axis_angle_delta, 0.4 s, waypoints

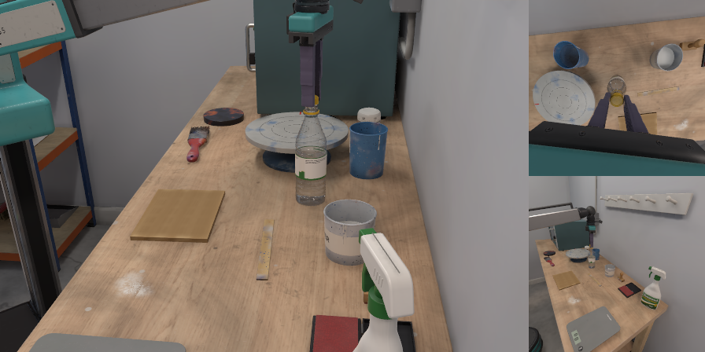R 657 572 229, 0 0 -100, 52 -86 0, 31. Camera 1464 -141 572, -73 53 -43, 60 80 -3

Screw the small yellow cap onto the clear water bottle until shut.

position: 0.1 0.1 -0.2; gripper: 0.0
